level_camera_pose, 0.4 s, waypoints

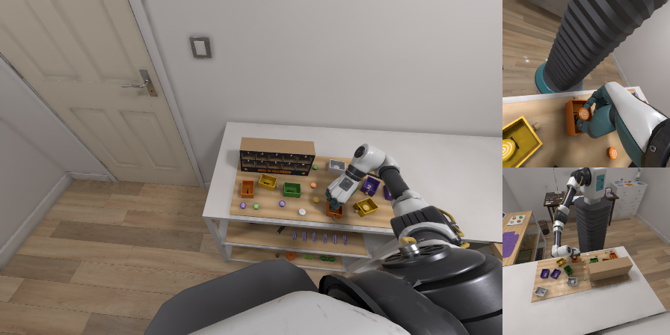R 329 696 361, 0 100 0, -73 0 -69, 12, tips 15 28 124, 15 64 125, 7 45 67, -10 41 59, -22 41 54. Base. Camera 745, 0 78 62, 100 0 0
R582674340500600500427500431012t500500500i500500500m500500500r500500500l500500500 B500500500

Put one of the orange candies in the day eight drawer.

R582677340500600500427500431000t501507499i501494499
